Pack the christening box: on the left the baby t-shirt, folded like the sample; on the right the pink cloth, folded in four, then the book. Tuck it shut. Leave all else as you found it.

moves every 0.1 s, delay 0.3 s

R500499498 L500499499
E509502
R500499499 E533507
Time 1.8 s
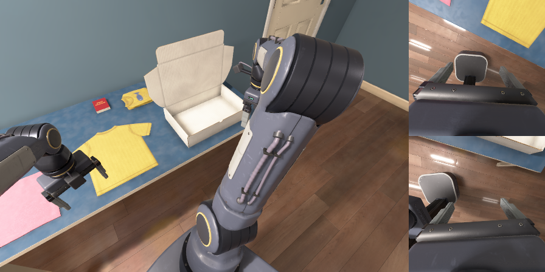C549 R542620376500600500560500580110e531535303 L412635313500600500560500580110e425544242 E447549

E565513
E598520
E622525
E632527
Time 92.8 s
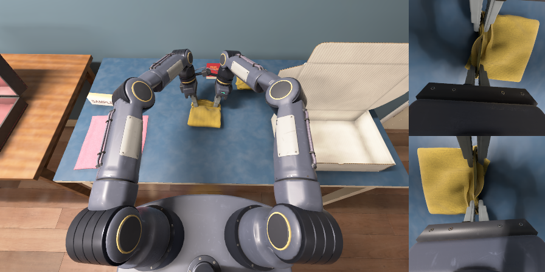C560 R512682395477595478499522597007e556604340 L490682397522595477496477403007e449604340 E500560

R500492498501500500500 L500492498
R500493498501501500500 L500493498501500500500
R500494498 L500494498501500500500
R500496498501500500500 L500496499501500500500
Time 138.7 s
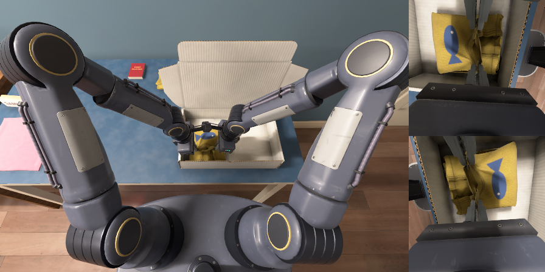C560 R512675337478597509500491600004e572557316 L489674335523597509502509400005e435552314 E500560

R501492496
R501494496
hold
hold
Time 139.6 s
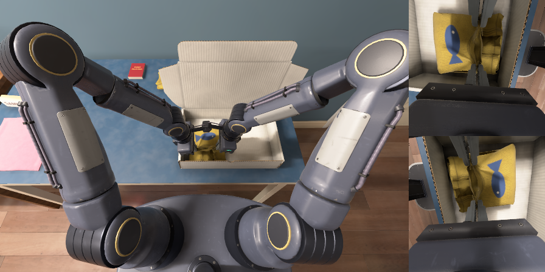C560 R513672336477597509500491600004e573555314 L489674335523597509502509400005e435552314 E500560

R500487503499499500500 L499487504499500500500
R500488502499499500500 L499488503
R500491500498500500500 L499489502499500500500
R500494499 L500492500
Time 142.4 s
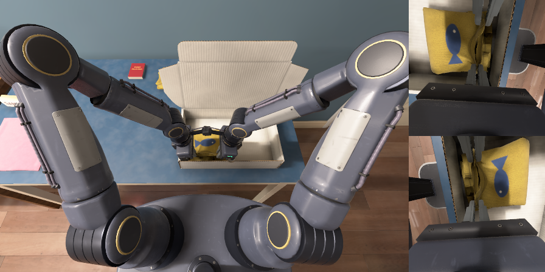C560 R513674328478597500500500600016e574556314 L488674329522598501501501400005e432553315 E500560

R500496498498500500500 L500495496498500500500
R500493498 L500493496
R500491499 L500491496
R499489499501500500500 L500489497
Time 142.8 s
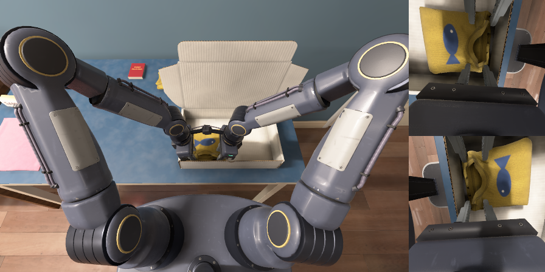C560 R513673328477597497499503600030e576557315 L488673328522597497501497400030e430554315 E500560

R500487500502500500500 L500487499502500500500
R500484501502500500500 L500485501503500500500
R500482503502500500500 L500482504503500500500
R500481508503500500500 L500481509503500500500
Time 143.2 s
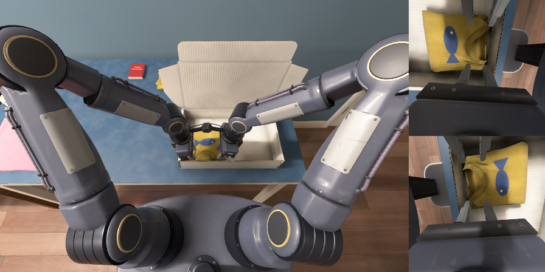C560 R513669328478597497499503600030e578556313 L488669327522597497501497400030e428553313 E500560

R500483512504501500500 L500483512503500500500
R500489509 L500489509
R499496503501500500500 L500496502501499500500
hold
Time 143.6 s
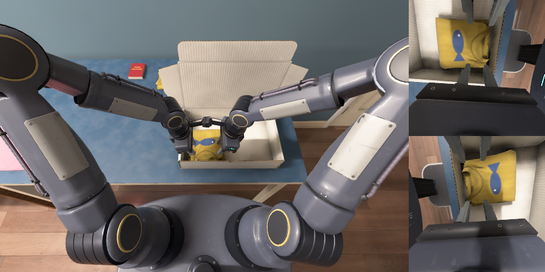C560 R513661330478597501499499600030e579552308 L488662330522598502501502400030e426549308 E500560

hold
hold
hold
R500500505502500500470 L500500506502500500470
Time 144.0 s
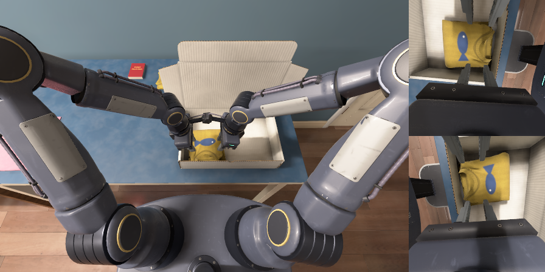C560 R513660332478597503500497600030e580551306 L488660332522597503501503400030e425548306 E500560

R499501512504500500500 L500501513504500500500
R498502516505500500500 L500502517505500500500
R498504518506501500500e497504506 L501503518506500500500
R498505519507501501500e494503507 L501505519507499500500
R498507518508501501500e491501507 L501507519507499500500
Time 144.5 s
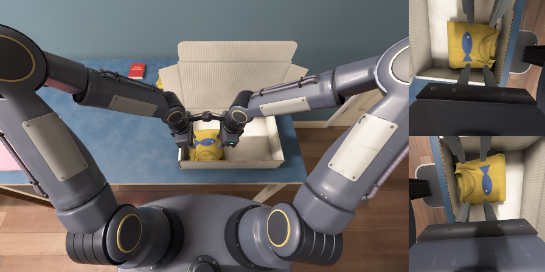C560 R513660336478597506500493600030e579551307 L488660336522597507501507400026e426548307 E500560

R498509518508501500500 L501508518508499499500
R498510517508501500500 L500510516508499500500
R499511514508501500500 L500511513507499500500
R500513512506501500500 L500512512506500500500e519502506
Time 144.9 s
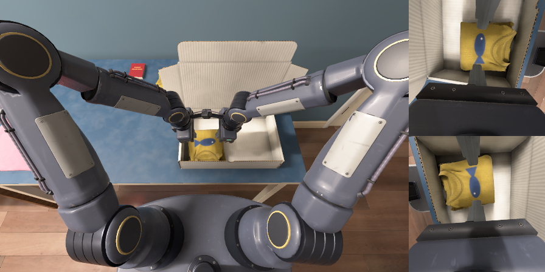C560 R512663344477596517501483599000e576552310 L489663345522596517502517401000e429549309 E500560

R500514510504500500500 L500514509505500500500e520504507
R500516508503500500500 L500516508e524504508
R500517507503500500500 L500518506503499500500e536503507
R500517505 L500518504e555500500
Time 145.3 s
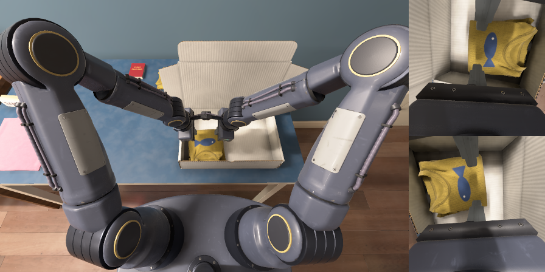C560 R511669351477594526502474596000e569552313 L489669351522594526503526404000e438549311 E500560

R500516503502501500500 L500516501501500500500e566502493
R500513502502501500500 L500513502502500500500e555506493
R500507501 L499506502e528505497
R500502500501500500500 Le509502500
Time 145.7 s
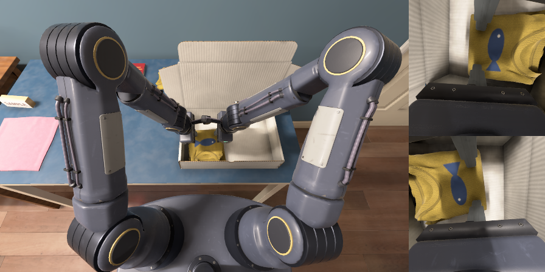C560 R511677354477593529502471596000e564556318 L489677353522593529504529404000e454550313 E500560

R499500499 L499500499
hold
hold
hold
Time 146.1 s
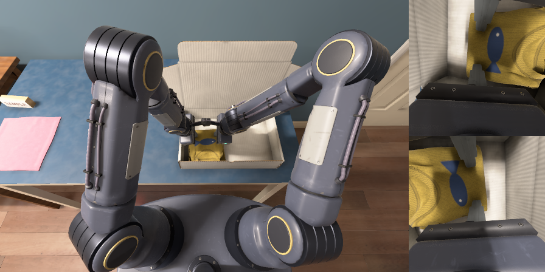C560 R511680354477592531503469595000e563559321 L489680354522592531504531405000e469551311 E500560

L499500500
L500501500
R500500500
L500501499
hold
R499500499
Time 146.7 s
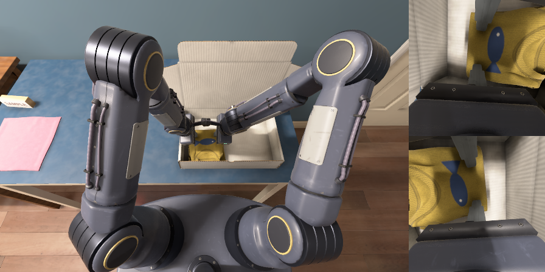C560 R511680354477592531503469595000e563559321 L489680354522593531504531405000e469551312 E500560

L500501500
hold
R500500499 L500500499
hold
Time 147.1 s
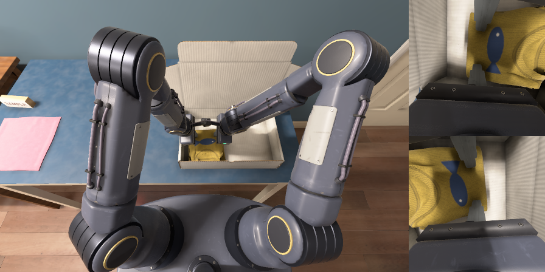C560 R511680355477592531503469595000e563559321 L489680354522592531504531405000e470552312 E500560

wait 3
R500500500 L500500500500500501500
R500501501500500501500 L500500501
R500501501 L500500501500499502500
R500500501500500501500 L500501501
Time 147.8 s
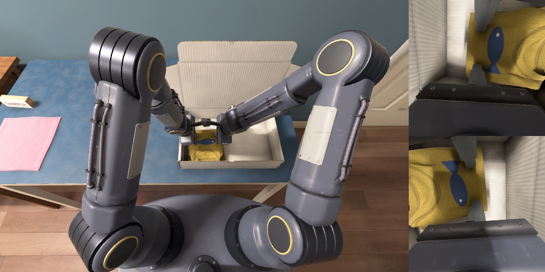C560 R511680355477592531503469595000e563559321 L489680354522593531504531405000e470552312 E500560

R500500502500499501500 L500500502501500502500
R500500503500499501500 L500500503
R500500503500500501500 L501500503
R500500504 L500500504
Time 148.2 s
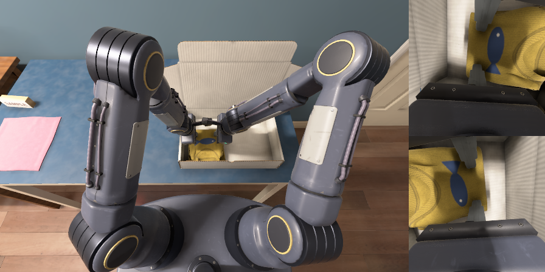C560 R511680355476592530503469595000e564560321 L489680355520593531504531405000e469552312 E500560

R500500504 L500500504
R500499504 L500500505
R501500504 L500500505
R500500505 L500500505
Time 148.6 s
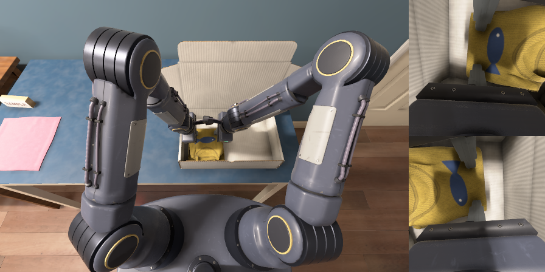C560 R511680357474592530503470595000e563560321 L489680357519593531503531405000e468552313 E500560

R500500506 L500500506
R500500505 L501500506500500500500
R500500505 L500500506
R500499506 L500500506
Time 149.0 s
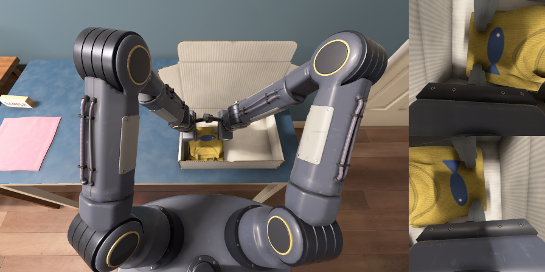C560 R512680359474592530503470595000e562559321 L490680359519593531503531405000e463553315 E500560

R500500505 L500500506
R500500504 L500500505
R500500504 L500500505
R500500504 L500500505
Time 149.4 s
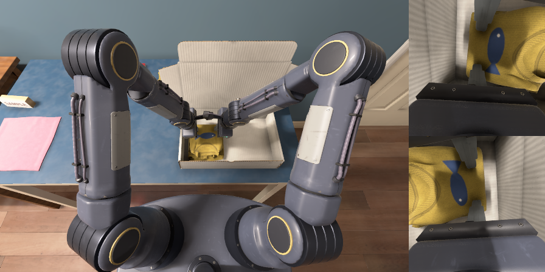C560 R512680362474592530503470595000e562560322 L490680362518593531504531405000e456555318 E500560

hold
hold
hold
R500496499 L500497499
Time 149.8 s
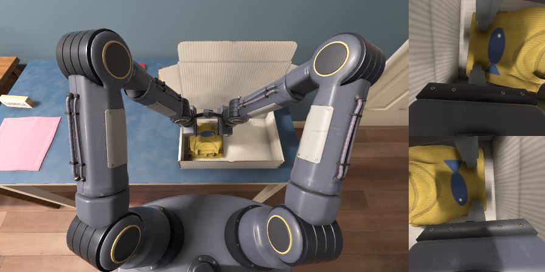C560 R512680364474592530503470595000e563561322 L490680364519593531504531405000e452556320 E500560

R500493499 L500493499
R500491498 L500491498
R499490497 L500490497
R500488496 L500489496
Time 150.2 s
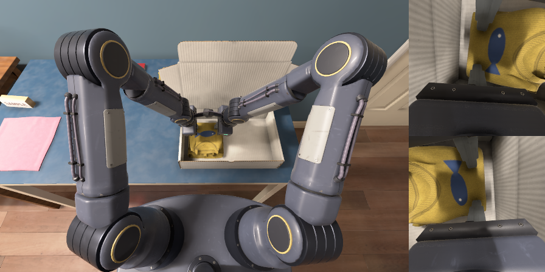C560 R512679364474592530503470595000e564561322 L490680364518593531504531405000e452556320 E500560

R500488496500500500526 L500488496500500500526
R500487496500501500500 L500487496499499500500
R500486495499502500500 L500486495498498499500
R501485493497504501500 L499484493497495499500
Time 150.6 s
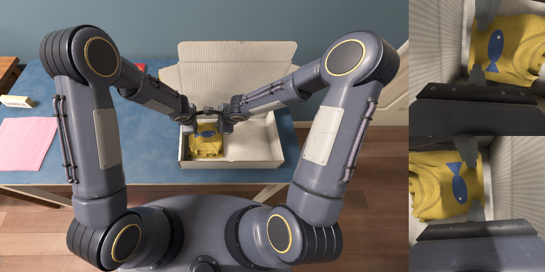C560 R512675363474592530503470595000e566559320 L490675363518593531503531405000e448554318 E500560

R503483492495507501500 L498483491496493499500
R505482490495508501500 L497482490496493498500
R506480489495508501500 L495480489495492498500
R507479488494508501500 L494479486495491498500
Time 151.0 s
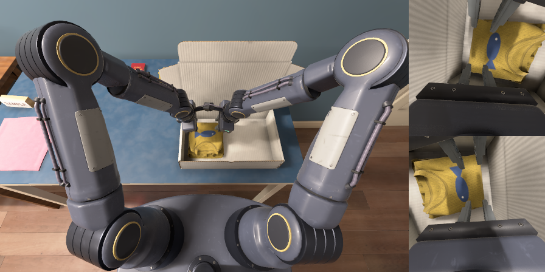C560 R513669361475593529508473596026e570556316 L490669361518594529509528404026e442551315 E500560

R509481488494508500500 L494481485495492498500
R510482488494509500500 L493482485494491498500
R509484489494509501500 L492483485494491498500
R508487492494510501500 L491487485494490499500
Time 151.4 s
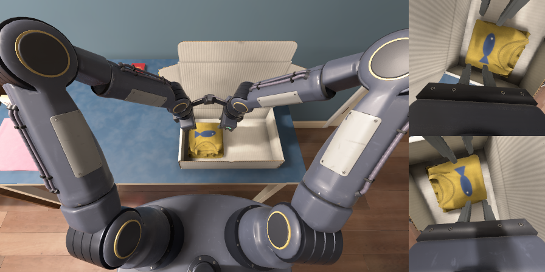C560 R515660356477594524520481596026e575552310 L487660356517595524522520404026e436547309 E500560

R508490494494511501500 L492490486495489499500
R507492495495514500500 L492493487496486499500
R507493496496516499500 L491494486496484500500
R507494496496517499500 L490494486496483501500
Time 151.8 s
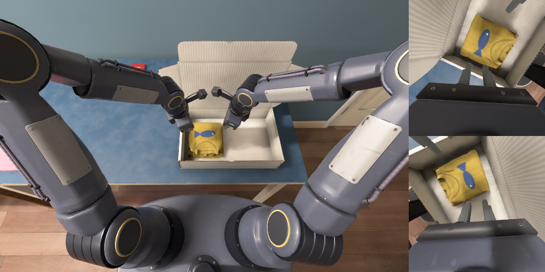C560 R519654352480596518535490593026e579548304 L484654350516597518536511407026e430544303 E500560

R507495497496517499500 L489495487496483501500
R506495497496517499500 L489495487496483501500
R507496496496517498500 L488495487496483501500
R506496496496516498500 L488496486496483501500
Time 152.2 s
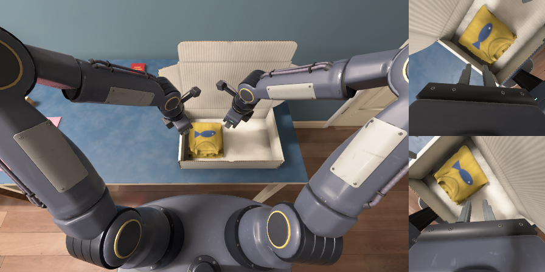C560 R523651351484597516556495583026e578546300 L480651344512598516557506418026e430540297 E500560

R506496497496516499500 L488496487497484500500
R506496498497516499500 L487496488497484500500
R506496498497516499500 L487497488497485501500
R505496498496515499500 L487497488497485501500
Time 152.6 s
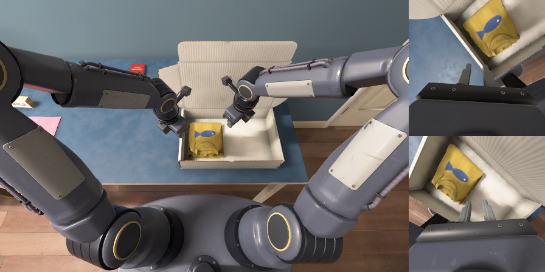C560 R525649350490599513575499566026e575543299 L475649339507599513577503436026e430537292 E500560

R505497497496515499500 L487497488496485501500
R505498497497514499500 L486498489496485501500
R505498498497514499500 L487498489497486500500
R504498499497514499500 L487498489497487500500
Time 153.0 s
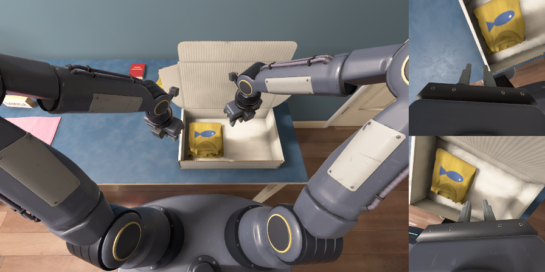C560 R528648349495599510589500546026e574542298 L469648334504599510589501455026e429535287 E500560

R504498499497512499500 L487498490497488501500
R504499498497511499500 L488499491498488501500
R504499498498511499500 L488499491498488501500
R503499499498511499500 L489499491498489500500
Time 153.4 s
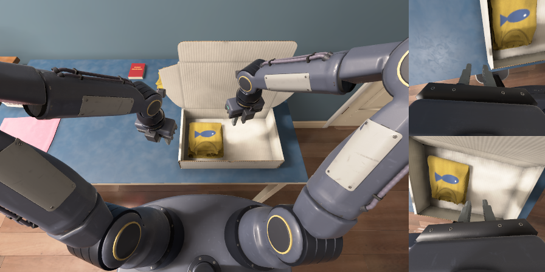C560 R530647349498600506597501526026e572542298 L463648329502600505597499475026e427534283 E500560

R503499499498510500500e501503503 L490499492498491500500
R503499499498509500500 L490499493498491500500
R503499499498508499500 L492499494498492501500
L495500496
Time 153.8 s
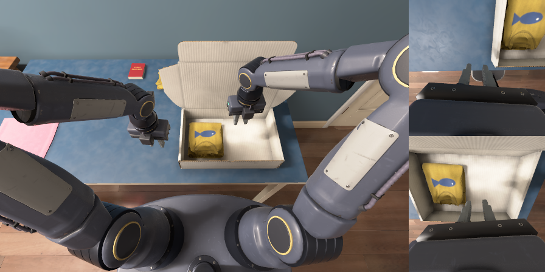C560 R532647349500600502600500510026e571541298 L458647326501600502600499492026e426533279 E500560

R500500499500501500500
L500499499500500500500
hold
hold
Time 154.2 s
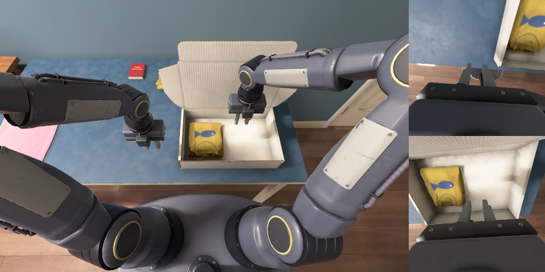C560 R532647349500600500600500501026e571542299 L455647324500600500600500501026e425533277 E500560

B500503500
B500509500
B500516500
B500522501
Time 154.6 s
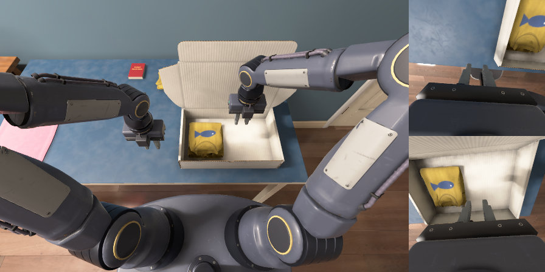C560 R532647349500600500600500501026e571542299 L455647324500600500600500501026e425533277 E500560

B500528501
B500534500
B500539500
B500544501
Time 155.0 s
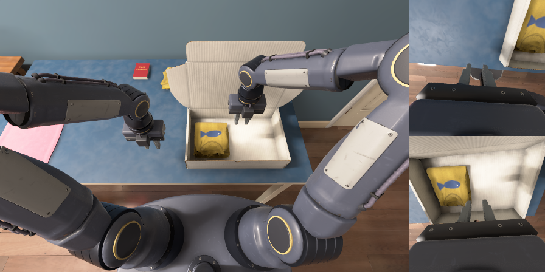C560 R532647349500600500600500501026e573542299 L455647324500600500600500501026e426533277 E500560

B500549501
B499554501
B499559501
R499499499 B500562501
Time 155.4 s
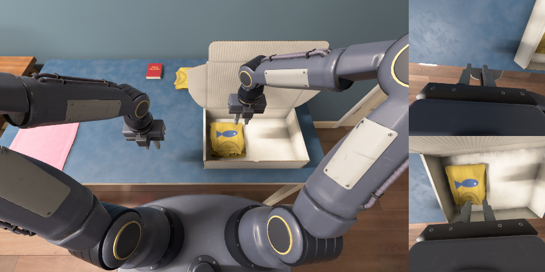C560 R532647349500600500600500501026e574542299 L455647324500600500600500501026e427533277 E500560

B500564501
B500568501
B500571501
B500572502
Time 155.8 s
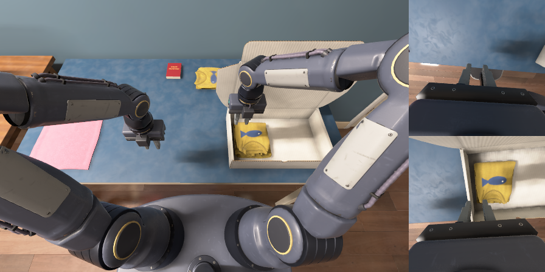C560 R532647349500600500600500501026e575542299 L455647324500600500600500501026e429533277 E500560

B499573502
B499574501
B500573501
B500573501
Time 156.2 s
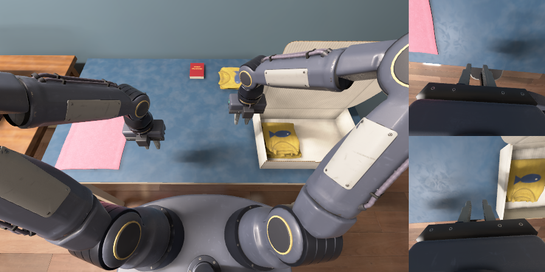C560 R532647349500600500600500501026e575542299 L455647324500600500600500501026e429533277 E500560

B500571502
B500569502
B500565501
B499564501
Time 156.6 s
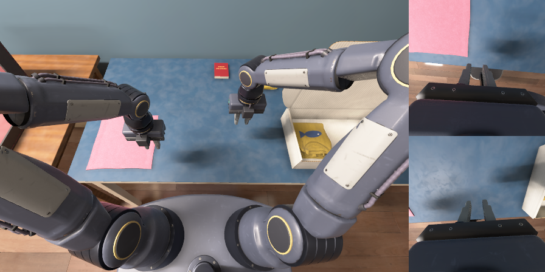C560 R532647349500600500600500501026e575542299 L455647324500600500600500501026e429533277 E500560

B499559501
B500556501
B500551501
B500546501
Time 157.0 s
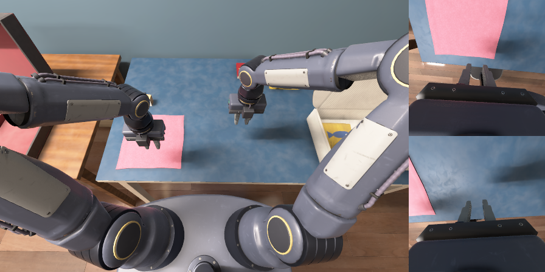C560 R532647349500600500600500501026e575542299 L455647324500600500600500501026e429533277 E500560

B500540500
B500535500
B500530501
B500524501
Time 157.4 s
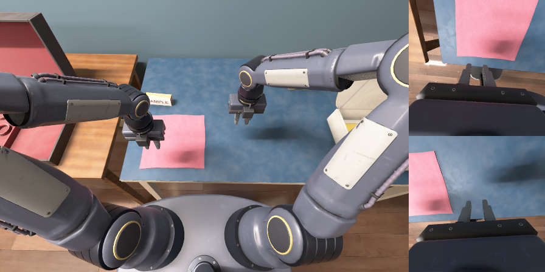C560 R533647349500600500600500501026e574542299 L456647324500600500600500501026e428533277 E500560

B500517500
B500511500
hold
hold
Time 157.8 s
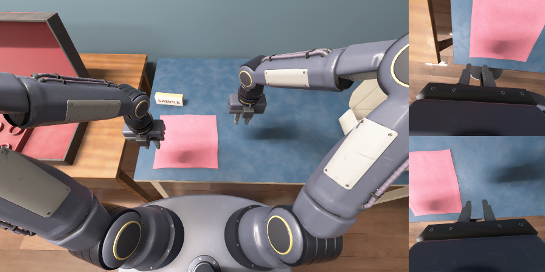C560 R533647349500600500600500501026e573542299 L456647324500600500600500501026e427533277 E500560

hold
hold
hold
R493500503501500500503 L500502499500500500503
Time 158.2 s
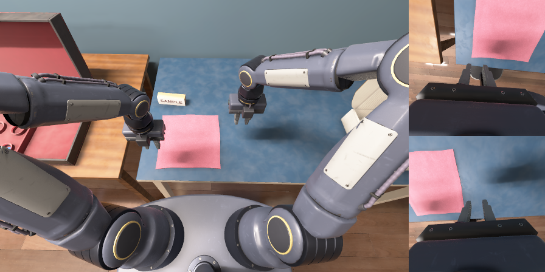C560 R532647349500600500600500501026e571542299 L455647324500600500600500501026e425533277 E500560

R487501507 L500505499
R483503510501500500500 L499507498
R481503511501500499500 L499507498
R478503511502500499500 L499508498500500499500
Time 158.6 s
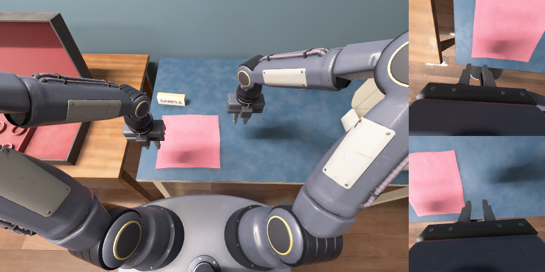C560 R530647350500600501600500501026e571542299 L455648324500600500600500501026e425533278 E500560

R477504512502501500500 L499508498
R476505513502501500500 L500509498
R475506513502500500500 L500510499
R473507513503500500500 L499511499500501499500
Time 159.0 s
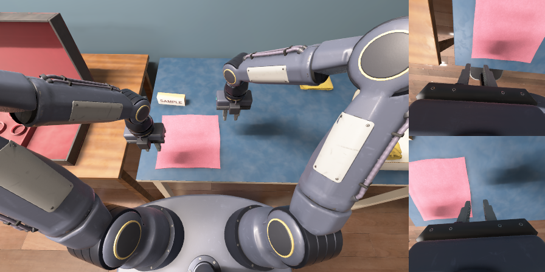C560 R521649355501600503600499501029e565545305 L455651324501600500600499501029e426534280 E500560

R471507513503500499500 L499511498
R471507513503500499500 L499511497
R469508513 L499511498
R470509513502500500500 L499511498501500499500
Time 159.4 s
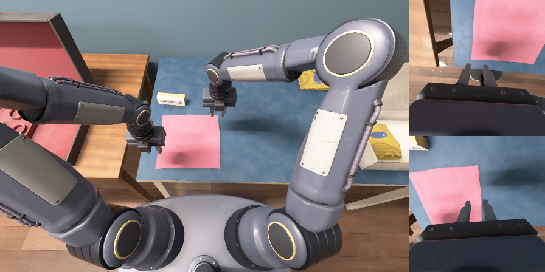C560 R510652361502600506600498500029e557549312 L455656323501600499600499500029e427535284 E500560

R470510513503500500500 L500512498
R468510512503501500500 L500513498
R468510511503501500500 L500512498
R469511510503500500500e475518510 L499512498
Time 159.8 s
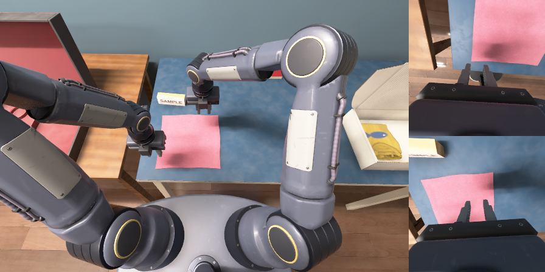C560 R497656367503600509600497500029e546554318 L454661323502600500600498500029e428536288 E500560

R470511509503500499500e476519509 L499511498500501499500
R468511509 L499512498
R467511508502500500500 L499512498
R466511508502500500500 L500511498
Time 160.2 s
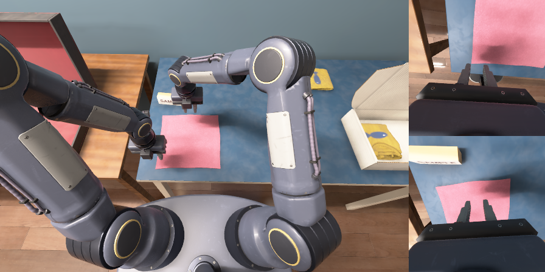C560 R483661372504599512600497499029e534561322 L454667322503600500600497500029e430539294 E500560

R466511508502500500500 L500510498500500499500
R469512507 L500510499
R472512505502500500500 L500510499
R477513504 L500510499
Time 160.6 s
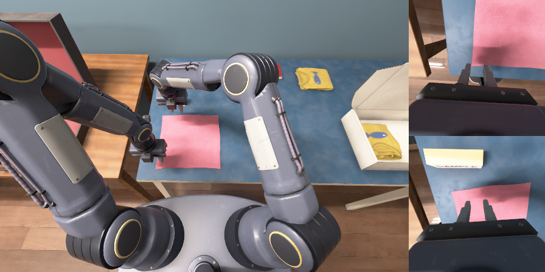C560 R468666377505599515600496498029e522571325 L453673322504600500600496499029e431541299 E500560

R482513503 L500509498
R488514501501500500500 L501508499
R492515500 L501507498
R496516500501500500500 L500506498500500499500
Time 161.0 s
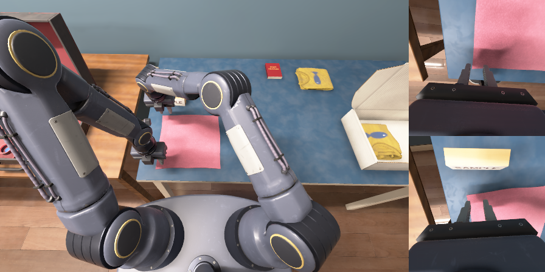C560 R456672379505599516600495498029e511582325 L453678322505600500600495499029e433544304 E500560

R498516499 L500505499
R499509499
R501503499 L501500499
hold
